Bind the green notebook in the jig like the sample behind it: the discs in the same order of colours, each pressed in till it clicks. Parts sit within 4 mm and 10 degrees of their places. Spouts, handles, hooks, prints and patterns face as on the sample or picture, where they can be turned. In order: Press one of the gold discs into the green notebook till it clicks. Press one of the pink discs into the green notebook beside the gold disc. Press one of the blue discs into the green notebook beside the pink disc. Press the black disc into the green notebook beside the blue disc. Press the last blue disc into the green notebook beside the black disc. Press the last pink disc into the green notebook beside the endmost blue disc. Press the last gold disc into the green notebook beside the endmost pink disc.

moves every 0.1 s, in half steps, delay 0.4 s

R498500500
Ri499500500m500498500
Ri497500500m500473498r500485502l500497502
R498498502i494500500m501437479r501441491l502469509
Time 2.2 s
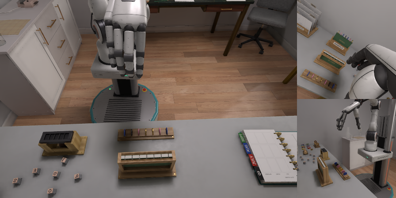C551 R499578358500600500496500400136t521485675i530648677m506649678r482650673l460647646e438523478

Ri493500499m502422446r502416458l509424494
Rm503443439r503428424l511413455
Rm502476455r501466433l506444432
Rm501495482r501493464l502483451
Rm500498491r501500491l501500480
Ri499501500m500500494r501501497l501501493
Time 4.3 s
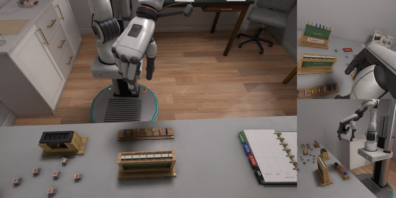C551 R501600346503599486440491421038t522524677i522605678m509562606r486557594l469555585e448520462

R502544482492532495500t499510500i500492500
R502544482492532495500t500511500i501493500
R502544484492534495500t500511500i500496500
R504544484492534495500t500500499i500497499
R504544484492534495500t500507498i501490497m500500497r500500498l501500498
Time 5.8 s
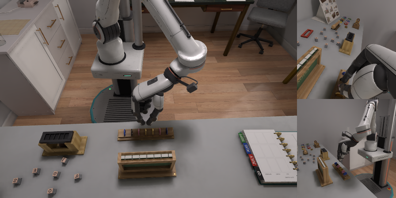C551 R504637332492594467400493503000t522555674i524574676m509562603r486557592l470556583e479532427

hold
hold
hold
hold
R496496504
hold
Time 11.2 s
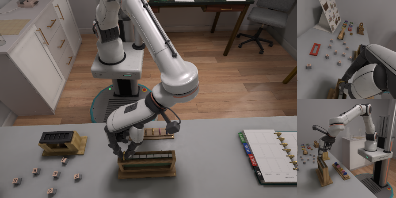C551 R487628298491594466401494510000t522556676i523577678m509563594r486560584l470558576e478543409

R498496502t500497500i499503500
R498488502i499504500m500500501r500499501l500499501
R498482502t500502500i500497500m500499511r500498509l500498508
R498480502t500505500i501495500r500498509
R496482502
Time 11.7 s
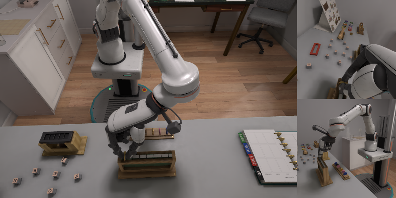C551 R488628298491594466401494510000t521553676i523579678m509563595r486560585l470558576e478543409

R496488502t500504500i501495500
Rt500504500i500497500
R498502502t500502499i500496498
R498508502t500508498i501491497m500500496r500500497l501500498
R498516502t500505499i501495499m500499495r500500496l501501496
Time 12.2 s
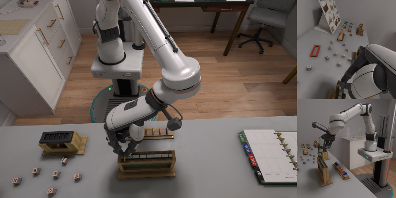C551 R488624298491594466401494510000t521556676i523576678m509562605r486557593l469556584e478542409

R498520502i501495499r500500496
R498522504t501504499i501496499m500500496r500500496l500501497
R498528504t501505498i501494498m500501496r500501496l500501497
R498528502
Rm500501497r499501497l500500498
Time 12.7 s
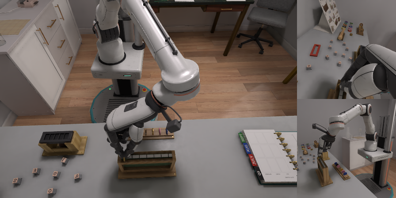C551 R487626298491593465401494510000t521559676i524573678m509561601r486557590l470557581e478542409

R498528502504500500500
hold
R498524502
R498504502
R498482504t500504499i500496499
R501470512t500501500i500499500
R505466531t500496500i499505500m500499504r500500503l500500502
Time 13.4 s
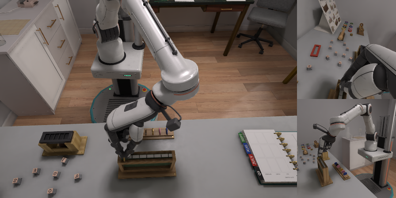C551 R487627298491593465401494510000t522559676i524572678m509563596r486558585l469557577e478542409

R512480560t500494500i499510501m500499507r500498504l501498504
R518500582t500496500i498511501m500500508r501498505l501498504
R521518587i498510501r500499504l501498504
R519532584i499508500m500500503r500500503l501500503
R516548578i499507500r500500503
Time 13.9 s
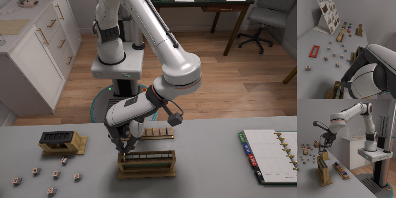C551 R488622301491594466401494510000t521557677i524573678m509562596r486558585l469557578e477540412

R515558570r500501502l500501502
R514570560i500499499r500501502
R510572543
R503566528
R502550516
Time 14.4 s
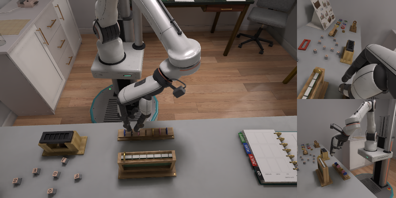C551 R493628323491593465401494510000t521552677i522581679m509562605r486556592l470555583e476532424

R499536508
R498522502
R498512502
hold
hold
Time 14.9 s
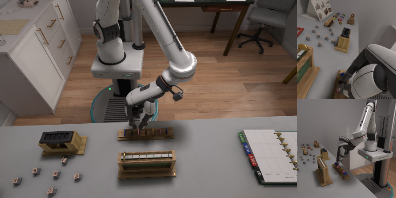C551 R496646333490593466401494510000t521552677i523581678m509562605r486557594l469556585e480534424

R498508502
R498520502
R498522504
R498514502t500503500i500496500
R498508502t500505500i501494500
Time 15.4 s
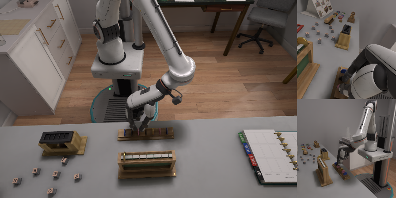C551 R496650333491594466401494510000t521552677i523581678m509562605r486557594l469556585e480535423

Rt500505500i501494500
Rt500501499i500498499
R498496502t500504498i501494498m500500499r500500499l501500499
R498482500t501508497i502491497m500500496r500500496l501500496
R498462498t501511497i502490497m500500495
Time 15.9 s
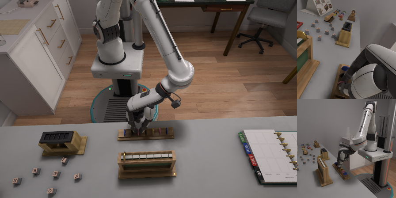C551 R496654333491594466401494510000t521555677i523578679m509562605r486557594l469556585e482536421

R497434490m500500495r500500496l501501496
R496414477i501490496m500500495r500500496l501501496
R494408463m500500496r500500496
R493412451m500500496r500501496l500501497
R493420437m500500496r500501496l500501497
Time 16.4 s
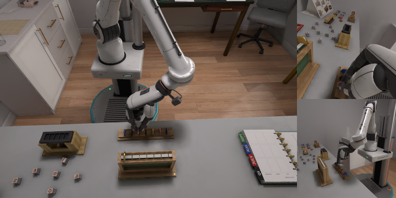C551 R496646332491594466401494510000t521556676i524576679m509562600r486557590l470556581e479534424

R492432425
R491456415m500500496r499501496l500501497
R491476409
R492500421m500501497r499501497l500501497
R496518445
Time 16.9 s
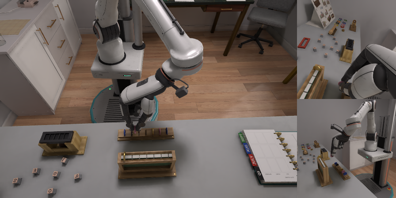C551 R495625320491594467401494510000t521556676i523576678m509562594r486558584l470558576e476533423

R498522466m500502498r500502498
R500518482
R499510494
hold
hold
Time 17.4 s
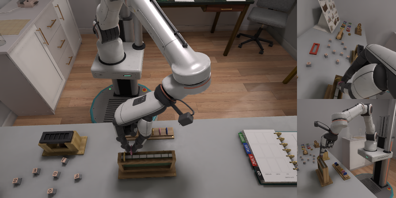C551 R493624299491594467401494511000t521556676i523576678m509563590r486559580l469559572e480544409

hold
R498502502
R498504500
R498508500
R498508502
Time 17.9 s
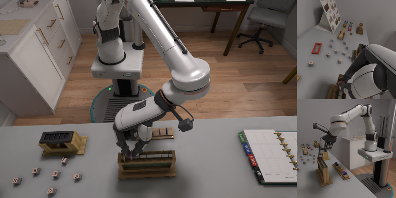C551 R493626298491594466401494510000t521556676i523576678m509564589r486560579l469559572e480544408

hold
hold
R498498502
hold
Rt501508498i501493498
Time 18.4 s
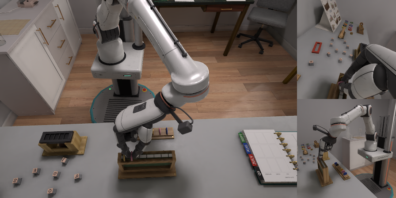C551 R493628298491594466401494510000t521556676i523576678m509564589r486560579l469559572e481545408

R500498502t500503499i500498499
Rt500499500i500501500
R502498502t500498500i500501500
Rt500498500i500501500
Rt500498500i499502500
R498496502t500496500i499504500
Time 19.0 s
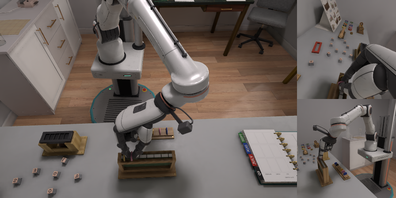C551 R493628298491594466401494510000t521556677i523577678m509564589r486560579l469559572e481545408

R498490502
R498484502t500504500i500497500m499498516r500497515l501496512
R498480504i501495500
R496482504i501494500r500498512
R496488502t500505500i500496500m500500504
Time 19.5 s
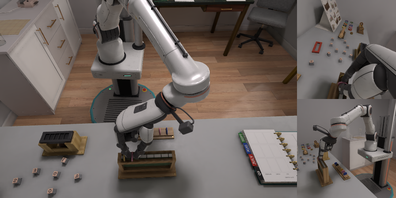C551 R494627298491594466401494510000t521551677i523580678m509564589r486560579l469559572e481545408

Rt500503499i500496499
R498502502t501508498i501492497m500500497r500501497l500501498
R498508502t501507498i501492498m500499495r500500496l501501496
R498516502t501505499i501495499r500500496
R498522502m500500495r500500496l501501496
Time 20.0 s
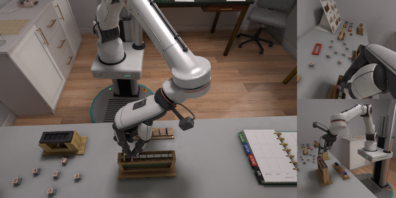C551 R493624298491594466401494510000t521557677i523575679m509562605r486557594l470555584e480544408

R498522504t501504499i501495499r500501496
R498528504t500505498i501494498m500501497l500501497
Rm500501497r500501497
hold
hold
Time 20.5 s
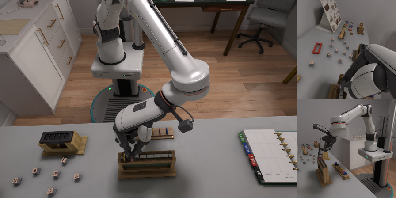C551 R493627298491593465401494510000t522559676i524572678m509562598r486558588l470557579e481544408

R498504502
R497482506t500504499i501496499
R494470515t500501500i500499500
R489466531t501498500i500502500m500500501r500500501l500500501
R478478556t501493500i498512501m500499505r500500503l500498503
R470498579t500495500m500499507r500498504l501498504
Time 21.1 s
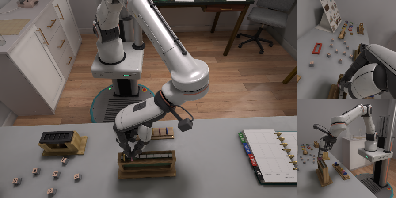C551 R493626298491593465401494510000t522559676i524572678m509563595r486558585l470557577e481544408

R469518587t500497500i498511501m500499507r500498504l501498504
R471530583i500500499m500500503r500499504
R472546577i500497499m500500503l500500503
R472558572r499500503
R478568558r499500502
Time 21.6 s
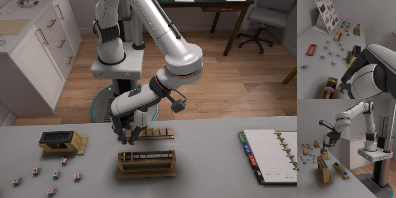C551 R488622312491593465401494510000t522553676i523582679m509562601r486557589l470555580e474533421

R483572545l500500501
R489566529r500501501
R494552515
R497536508
R498524504
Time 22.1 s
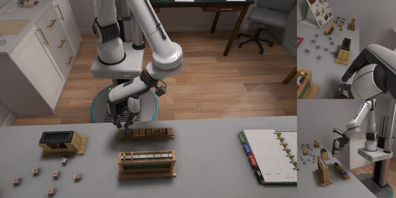C551 R482635329491593465401494510000t522552676i523581678m509562605r486556593l470555584e471529428

R496510502
hold
R498498502
hold
R498500502
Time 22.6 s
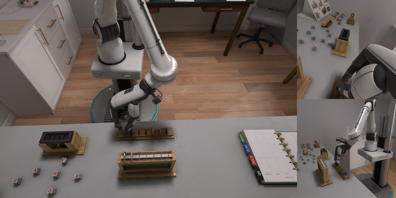C551 R481649333491594466401494510000t521552676i523581678m509562605r486557594l469555584e473531425

R498512502
R498522500
R498522500
R498514502t500502500i501496500
R498506502t500504500i501494500
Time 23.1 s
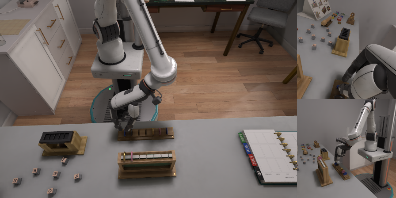C551 R481650333491594466401494510000t521552676i523581678m509562605r486557594l469555584e473531425

Rt500504500i501494500
Rt500504500i500495499
R498496502t500503499
R498482500t501506498i501492497m500500497r500500497l501501498
R500462498t501510496i502490496m500500495r500500496l501501496
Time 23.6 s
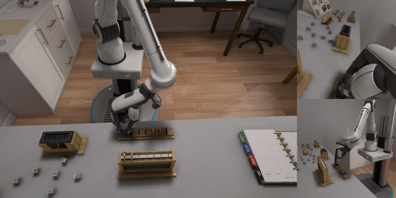C551 R481654333491594466401494510000t521554677i523577679m509562605r486557594l469555584e475533423

R507432489r500500496l502501496
R516410478t501511497i502490497m500500495r500500496l501501496
R526404462m500500496r500500496l501501497
R531410451m500500496r500501496l500501497
R539422438m500500496r500501496l500501497
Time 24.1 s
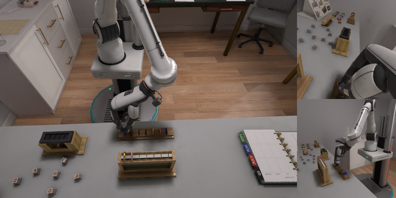C551 R482646331491594466401494510000t522555676i524576678m509562601r486557590l470556581e473531426

R542434428i501489496m500500496r500501496l500501497
R545456418m500500496r500501496l500501497
R543476412m501500496r500501496l500501497
R532502425
R520518446m500501497r499502498l500501498
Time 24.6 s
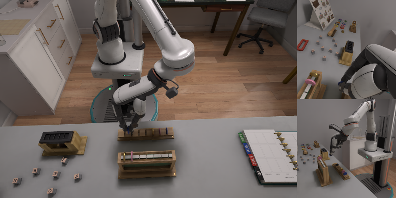C551 R490625319491594467401494510000t522555677i524576679m509562595r486558585l470558576e474532424

R509522467
R504518480
R499510492
R498502498
hold
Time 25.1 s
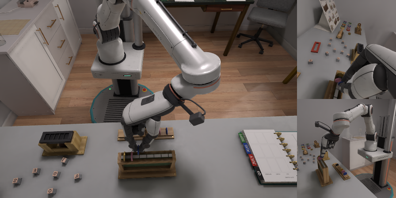C551 R499624300490594467401493511000t521555677i523575678m509563590r486560580l469559572e483545409

hold
R498502502
R498506502
R498510504
R498510504
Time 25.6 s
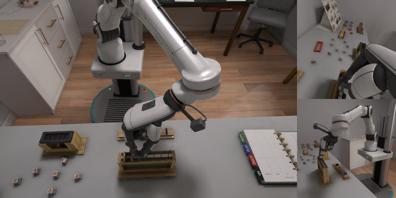C551 R499626298491594466401494510000t521555677i523575678m509563589r486560580l469559572e483547407

hold
hold
hold
R500498502t501505498i501495498m500501500
Rt501500500i500499500m500499500
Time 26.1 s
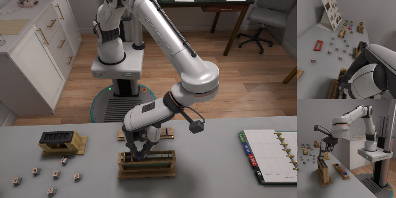C551 R499628298491594466401494510000t521555677i523575678m509563589r486560580l469559572e484547407

R502498502t500499500i500501500m500499500
Rt500498500i500501500m500499500
Rt500498500i500502500
R498496502t500498500i499503500
R498490502t500496500i499507500m500499506r500499502l501498504
R498484502t500504500i500496500m500499516r500497514l501496513
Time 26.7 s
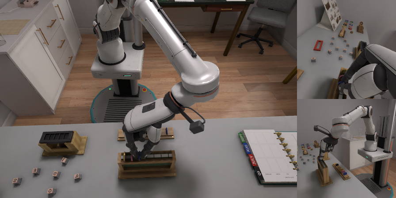C551 R500628298491594466401494510000t521553677i523577679m509562589r486560580l469559572e484547407

R498482502t500506500
R496482502i501492499
R496488502t500506500
Rt500504498i501495498m500501500r500500499l501500499
R498502502t501508497i502491497m500500496r500500496l501501496
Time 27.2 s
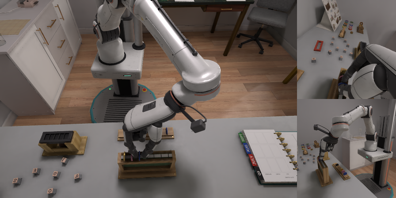C551 R500626298491594466401494510000t521550677i522581679m509561596r486558584l469557577e484547407

R498508502t501506497i502492497m500499495
R498516502t500503499i500495499m500500495r500500496l501501496
R498522502t500503499i500496499m500500495r500500496l500501497
R498522504t500503499i500495499r500501497l500501497
R498528504t500505499i501494498m500501497r500501497l500501497
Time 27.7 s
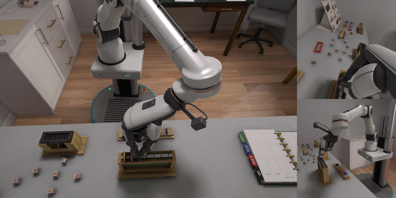C551 R500625298491594466401494510000t521557677i524574678m509562604r486557592l470556584e483547407

Rm500501498r500501498
hold
Rr500501499
R498528504
R498524504
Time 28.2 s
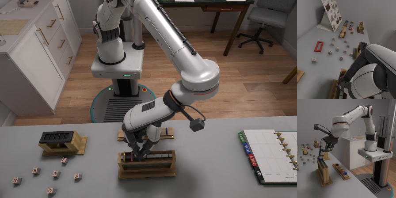C551 R499627298491593465401494510000t522558676i524570678m509562596r486558586l469558577e484547407

R498504504
R497484506t500504499i501496499
R494470515t500501500i500499500
R489466531t500498500i499504500m500500502r500499502l500499502
R480478556t500494500i498509500m500499505r500498504
R476498578t500496500i499508500m500499507r500497505l500500504
R473518588m500500503r500498504l500500502
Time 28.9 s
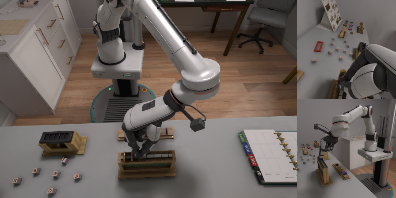C551 R499626298491594466401494510000t522558677i524571678m509563596r486559585l469558577e483547407

R473534588m500500503r500500503l500500502
R474548578m500500503r500500502l500500502
R479556568r500501502
R482568556r500501502l501500502
R485574545r500501502
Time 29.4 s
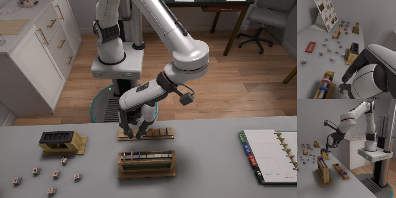C551 R495623314491593465401494510000t521552677i523580678m509562602r486556590l469557580e477535420

R489568529l501499501
R494550515l500499501
R497534508l500499501
R498522504
R498510502
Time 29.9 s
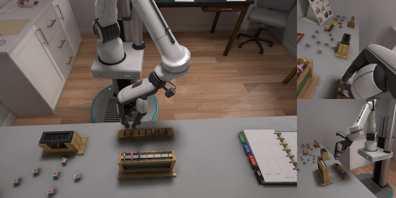C551 R489642332491593465401494510000t521552677i523581678m509562605r486557593l470557583e475531426

hold
hold
hold
R498510502
R496522502
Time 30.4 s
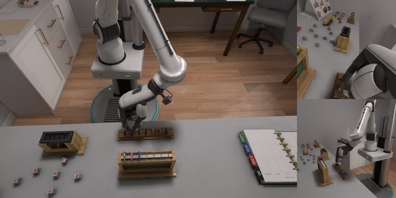C551 R489650333491594466401494510000t521552677i523581678m509562605r486557594l469556584e477533424

R496522502
R498512500t500504500i500497500
R500506502t500506500i500495500
R498502502t500506500
Rt500501500
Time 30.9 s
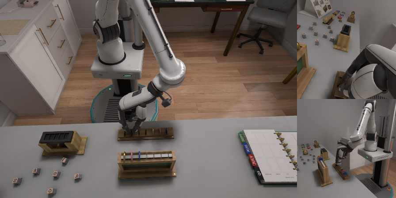C551 R488653333491594466401494510000t521552677i523581678m509562605r486557594l469556584e478534423

R498496502t501504498i501495498r500500499
R500482500t501508497i502491497m500500496r500500496l501500497
R502462498t501512496i502490496l501501496
R507434489m500500495r500500496
R512412477m500500495r500500496l501501496
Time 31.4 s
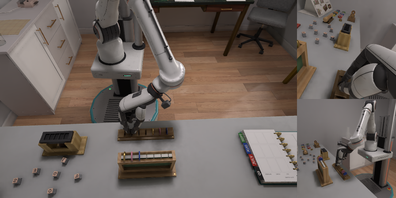C551 R488654333491594466401494510000t521555677i523578679m509562605r486557594l469556584e478534422

R522404462r500500496
R529410451m500500496r499501496l501501497
R534424439m500500496r499501496l500501497
R538436428
R541456418m500500496r500501496l500501497
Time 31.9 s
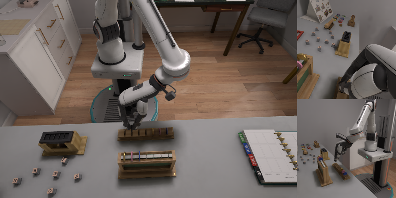C551 R492636328491594466401494510000t521557677i524577678m509562598r486557587l470557578e475532425

R539478414m500500496l500501497
R528500424
R516518445m500501497r500502498l500501498
R508522465
R502518480
